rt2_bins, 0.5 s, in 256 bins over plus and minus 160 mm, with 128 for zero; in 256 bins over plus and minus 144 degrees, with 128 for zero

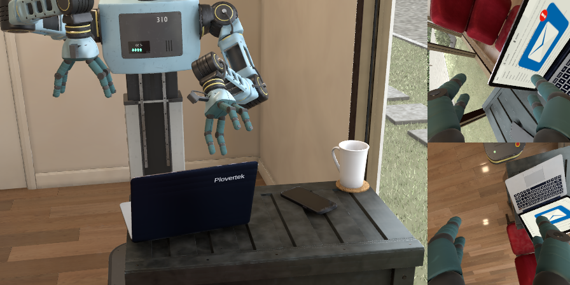R 544 -191 376, 0 0 -100, 26 97 0, 112, tips 19 -66 131, 19 66 131, -19 66 131, -19 -66 131. L 636 159 256, 75 13 -65, -53 -46 -71, 100, tips 18 58 131, 19 -58 131, -19 -58 131, -19 58 131. Camera 1967 -73 752, -93 13 -35, 15 99 -2

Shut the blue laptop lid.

0 128 128 128 128 128 128 0 128 128 128 128 128 128 128 128 128 128 128 128 176 71 118 136 138 118 27 128 128 128 128 128 128 128 128 128 128 128 128
